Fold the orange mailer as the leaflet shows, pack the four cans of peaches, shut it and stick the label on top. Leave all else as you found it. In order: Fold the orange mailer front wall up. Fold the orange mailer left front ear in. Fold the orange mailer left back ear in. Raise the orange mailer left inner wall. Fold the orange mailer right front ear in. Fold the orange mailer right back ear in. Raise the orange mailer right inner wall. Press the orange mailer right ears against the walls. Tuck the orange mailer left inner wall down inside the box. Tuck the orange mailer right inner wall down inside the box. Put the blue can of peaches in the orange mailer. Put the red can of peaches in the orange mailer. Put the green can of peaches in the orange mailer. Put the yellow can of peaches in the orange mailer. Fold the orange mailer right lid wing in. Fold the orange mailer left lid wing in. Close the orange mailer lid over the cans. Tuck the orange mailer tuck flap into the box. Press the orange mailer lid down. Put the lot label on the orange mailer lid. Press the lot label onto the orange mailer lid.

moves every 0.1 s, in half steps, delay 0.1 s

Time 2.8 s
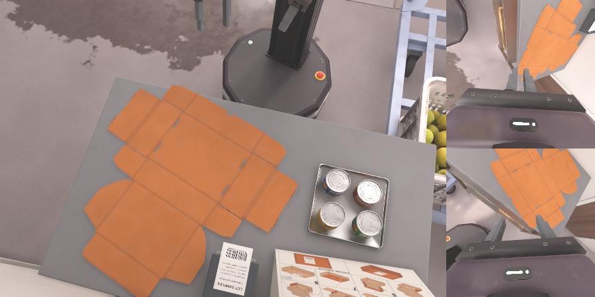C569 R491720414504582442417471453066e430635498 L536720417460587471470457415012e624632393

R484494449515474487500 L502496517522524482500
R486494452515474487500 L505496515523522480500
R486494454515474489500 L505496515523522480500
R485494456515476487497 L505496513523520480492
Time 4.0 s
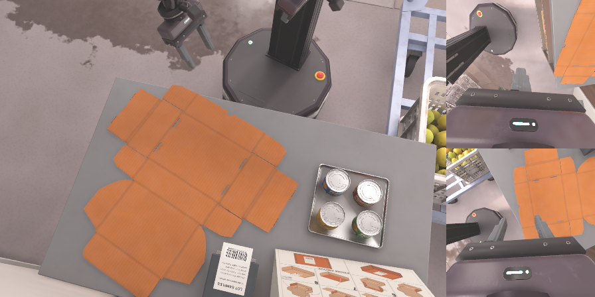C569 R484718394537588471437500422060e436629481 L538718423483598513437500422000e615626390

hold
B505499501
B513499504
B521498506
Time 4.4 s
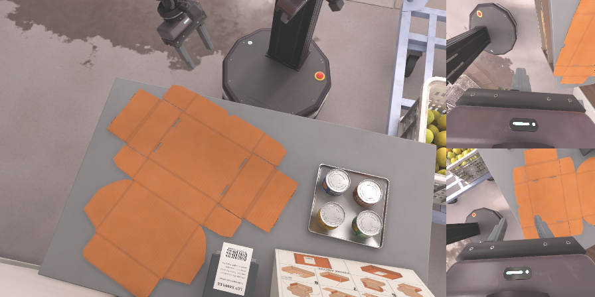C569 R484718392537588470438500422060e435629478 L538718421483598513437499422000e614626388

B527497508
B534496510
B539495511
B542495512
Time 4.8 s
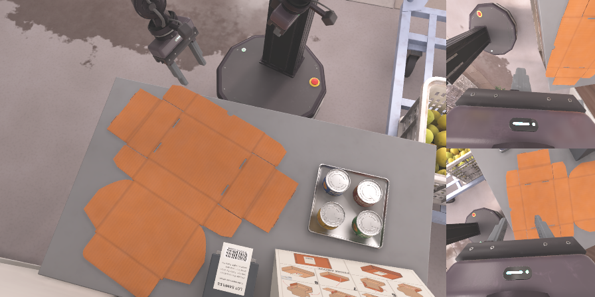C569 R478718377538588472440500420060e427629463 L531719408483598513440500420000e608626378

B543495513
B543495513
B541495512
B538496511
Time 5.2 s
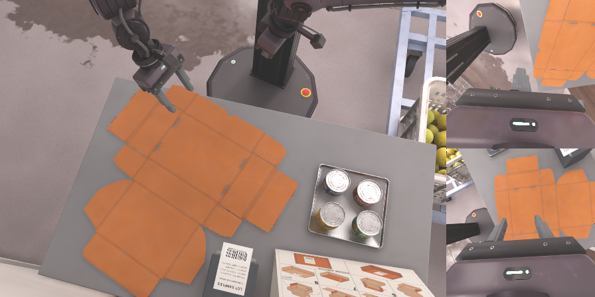C569 R471718359539588473443500418060e417629443 L523719392483598512443500418000e602626365

B534497510
B529497508
B522497506
B514498504
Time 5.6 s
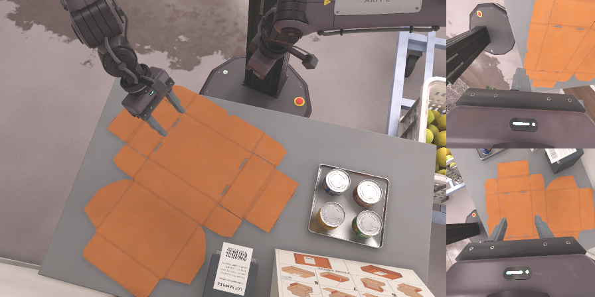C569 R467718346539588475445500416060e411629429 L518719380482598512445500416000e598626356

hold
hold
hold
hold
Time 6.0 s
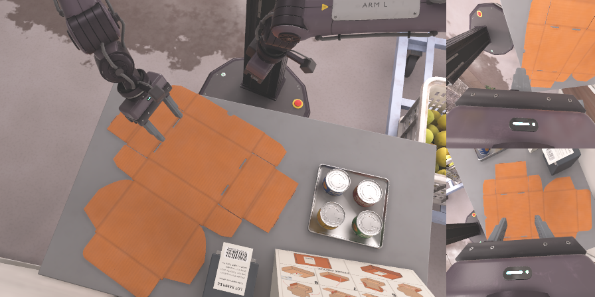C569 R467718346539588474446500416060e410629428 L518718380482598511445500416000e598626355

hold
hold
hold
hold
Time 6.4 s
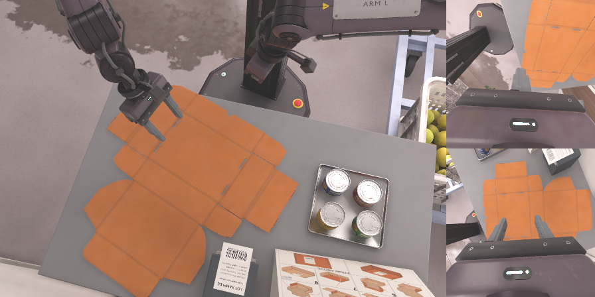C569 R467718345539588475446500416060e411629427 L518719379482598512445500416000e597626355

hold
R501498504
R502504502 L502504502
R500514502e503516495 L500514500e496516499
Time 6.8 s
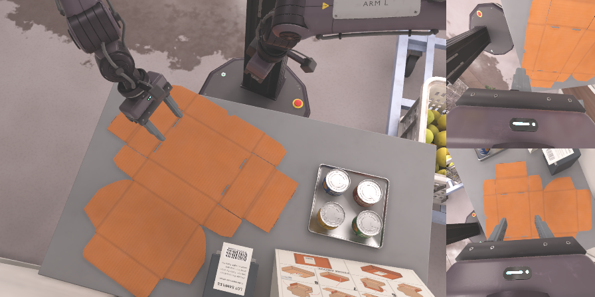C569 R467718346539588474446500416060e411629427 L518719380482598511445500416000e598626355

R500526502e503530497 L498526502e496530499
R500536502e503538497 L500536502e498538500
R500544502e505544495 L500544502e498542500
R501544504e505544495 L502546502e496542499
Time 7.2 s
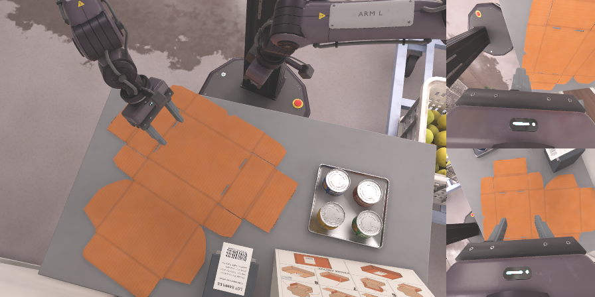C569 R467727345539588475446500416060e411637427 L518727380482598511445500416000e597634355

R502538502e505538495 L502540502e498538500
R502534502e503536495 L502534502e498534500
R502534502e503538495 L500534502e498536500
R500534502e503538497 L500534502e498538500
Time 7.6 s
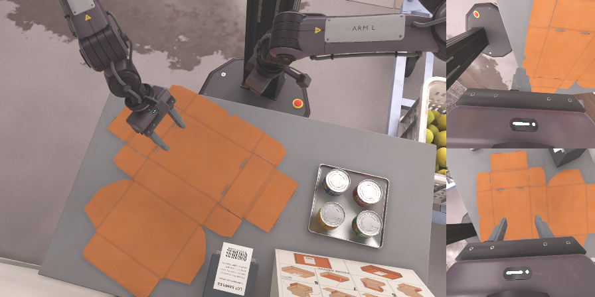C569 R467735345539588474446500416060e411646427 L518736380482598511445500416000e597642355

R500534502e503538497 L502534502e498536500
R499536504e503540497 L502536502e498538500
R501536504e503538497 L500536502e498538500
R502534502e503536495 L500534502e496536499
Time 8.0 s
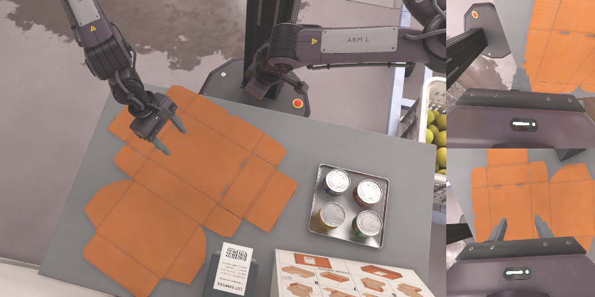C569 R467744345539588474446500416060e411654427 L518744380482598511445500416000e597650355

R502538502e503540495 L499538504e496540499
R500540502e503544497 L502540502e498542500
R500540502e503544497 L502540502e498542500
R500540502e503544497 L500542502e498542500
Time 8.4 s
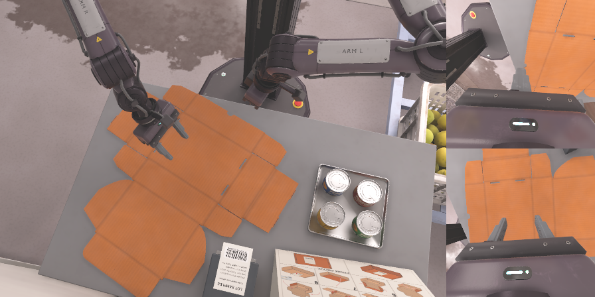C569 R467753345539588474446500416060e411663427 L518753380482598511445500416000e597659355

R502538502e503540497 L500538502e498540500
R502538502e503540497 L500538502e498540500
R502534502e503540497 L502534502e498538500
R500526502e500536498 L502526502e500534500
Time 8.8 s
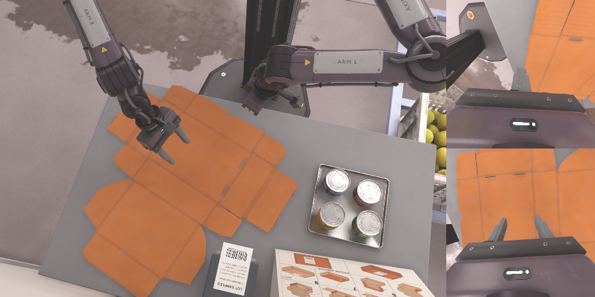C569 R467761345539588474446500416060e411672427 L518762380482598511445500416000e597668355

R500514502e500522498 L500514502e500522500
hold
L502500502
hold
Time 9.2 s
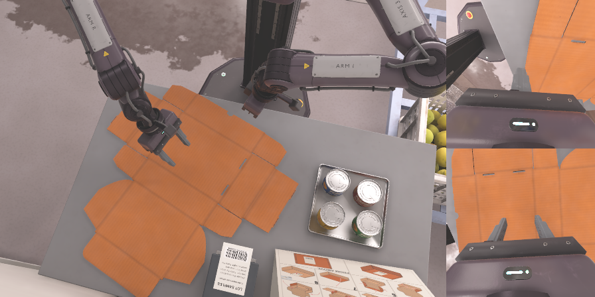C569 R467763345539588474446500416060e411674427 L518763380482598511445500416000e598671355

hold
hold
R513538495 L495510505
R523572487 L490520508
R518574492 L490522508
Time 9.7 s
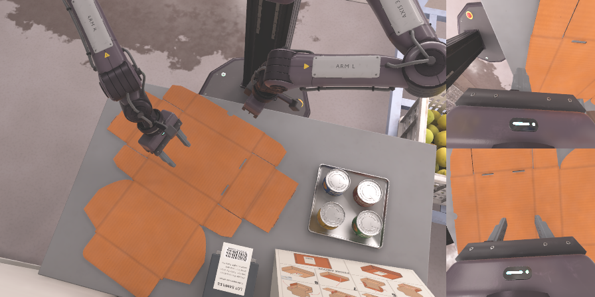C569 R469769345540588475446500416060e414679424 L517765381482598511445500416000e596672354

R507554497 L490520508
R501534504 L490520510
R499518504 L490522510
R499518504500502500500 L490522510
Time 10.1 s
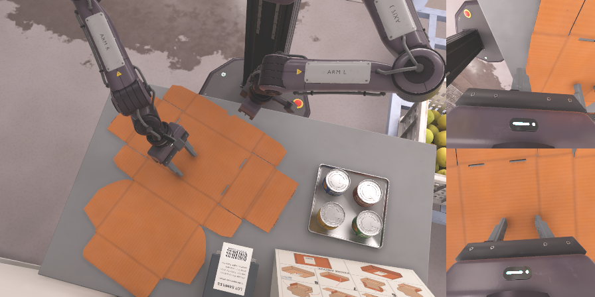C569 R470779343540588474446500416060e417683423 L515770382482598511445500416000e592675354

R499522504 L490520506
R499524504 L493514503
hold
hold
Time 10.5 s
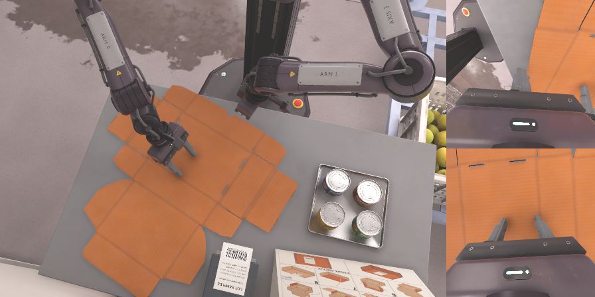C569 R470779343540588474445500416060e417684423 L513774383482598511445500416000e590677354

hold
hold
hold
L500498498
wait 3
R501526504 L500526498
L499550496
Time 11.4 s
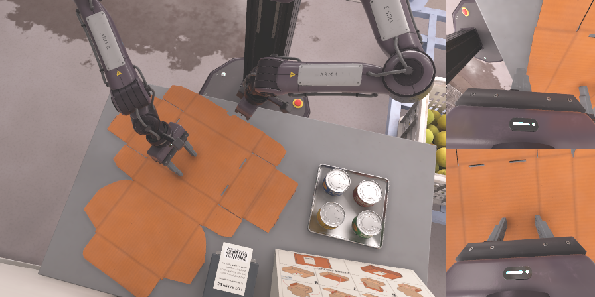C569 R470779343540588474445500416060e417684423 L513774383482598511445499416000e590678354

L497538495
L495512493
L492504488e488496497
L488504481
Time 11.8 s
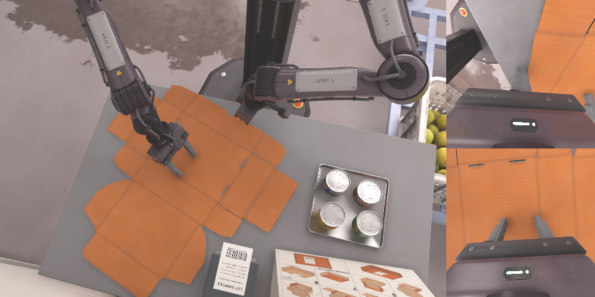C569 R470779343540588474445500416060e417684423 L513780383483598512445500416000e588680354

L488496481
L489484485
L489466483
R502526509 L485452482
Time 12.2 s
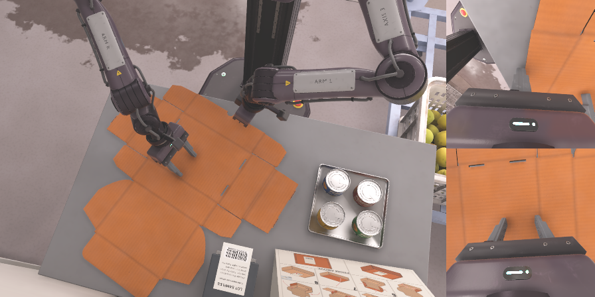C569 R470779342540588473445500416060e417684423 L512778380483598512445501416000e588678353

L479440473498500502500
L471434465
L463444453
L459458446e477470493
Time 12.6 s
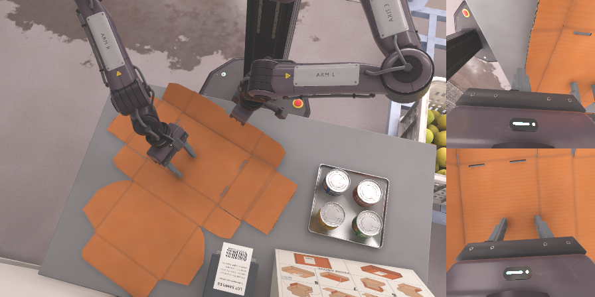C569 R470779342540588473445500417060e417684423 L509766375484598513445502417000e587672352

L454476439
L454496437
L458518440
L463534445
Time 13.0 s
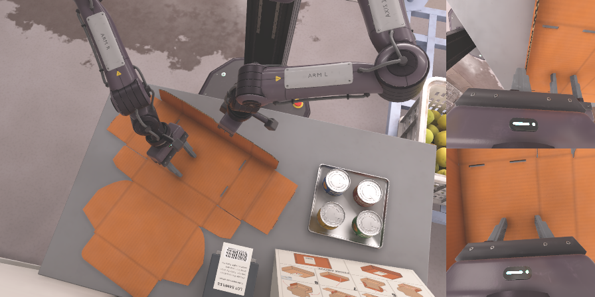C569 R470779342540588473445500417060e417684423 L500762362483598512445501417000e580670351

L468548452
L477548466
L502512502
L523474534
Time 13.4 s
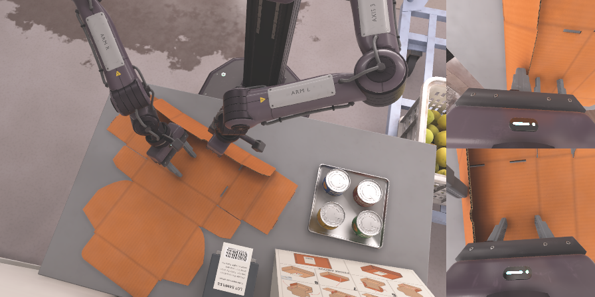C569 R470779342540587473445500417060e417684423 L494769354483598512445500417000e575673351

L539468556
L549478568e542490503
L550502572e538498504
L551520564500500500500
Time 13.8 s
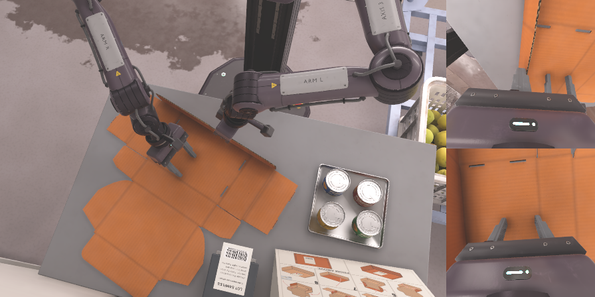C569 R470779342540587473445500417060e417684423 L502763366483598511445499417000e584671351

L570522526487498501500
L590520481473498500500
L592528455467498501500
L582540442467498501500
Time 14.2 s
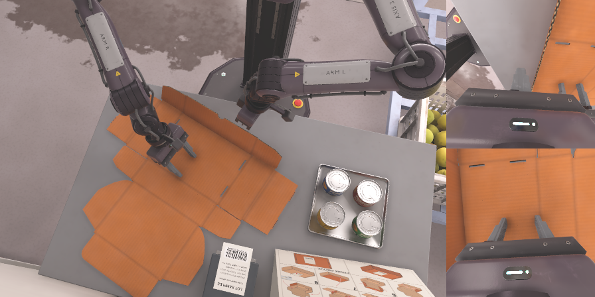C569 R470779342540587473445500417060e417684423 L518768368482598497446488417000e600672356

L575548439467496501500e567506531
L564548440469496501500
L539530461480498500500
L513510487492500500500
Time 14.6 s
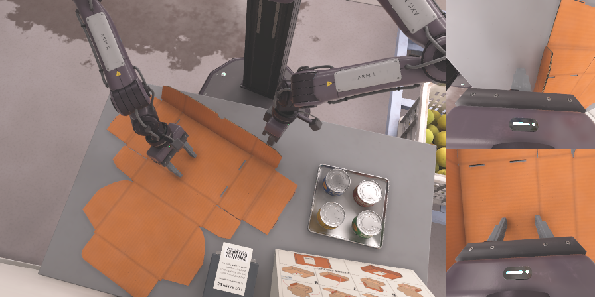C569 R470779342540588473445500417060e417684423 L534778356482595474448469420000e612674362

hold
hold
L500500502
hold
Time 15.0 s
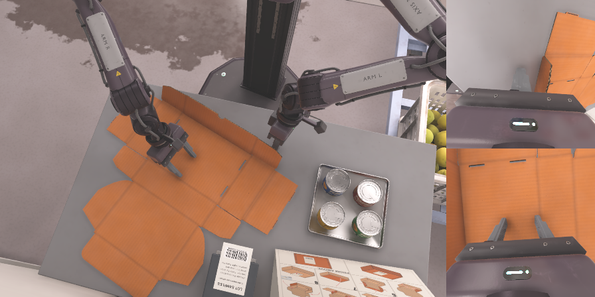C569 R470779342540588473445500417060e417684423 L534779355482594473448467421000e612674363

L500496484502500498500
L496486452
L486480433502502498500
L472478432
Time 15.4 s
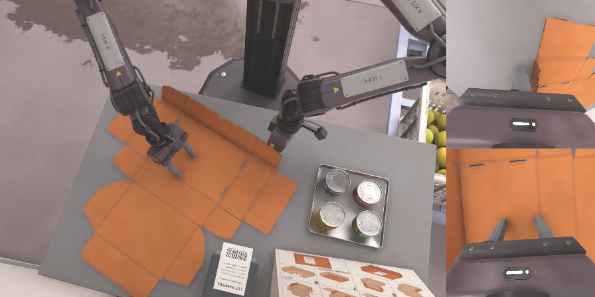C569 R470779342540588473445500417060e417684423 L533776347483595474447469421000e611672362

L458478442
L443476453e443490471
L433478471498504498500e431490469
L426482490497514495500e426494472
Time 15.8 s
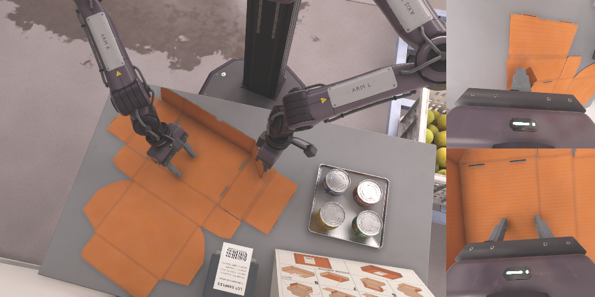C569 R470779342540588473445500417060e417684423 L522772336483595475446469422000e600670356

L426488508497522495500
L431494526495526493500
L440498540493528492500
L450504549493528492500
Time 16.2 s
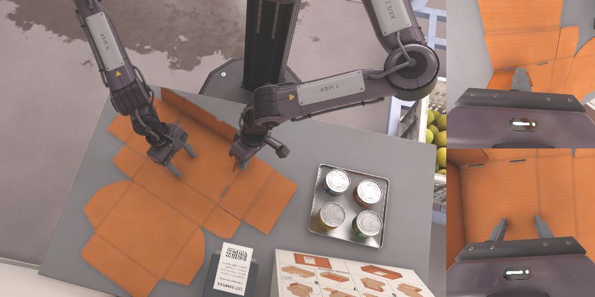C569 R470779342540588473445500417060e417684423 L507770341483595475430470435000e585671352

L465508558495528493500
L480514565495528493500
L494508536495530493500e480496498
L507496477495530493500e502482500
